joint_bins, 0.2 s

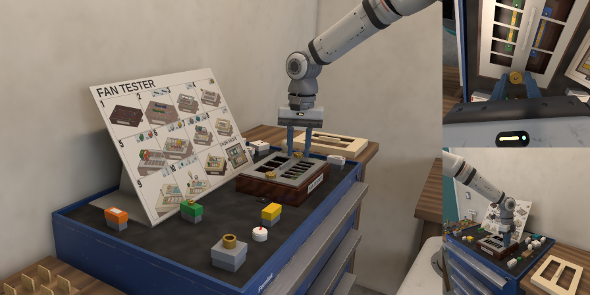R joints 9 12 113 0 55 -123, 497 -72 64, 0 0 -100, 92 40 0, 32. Torso joints 476. Camera 48 828 389, 59 -75 -30, -78 -62 1

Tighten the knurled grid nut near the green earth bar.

128 128 128 128 128 72 73 128
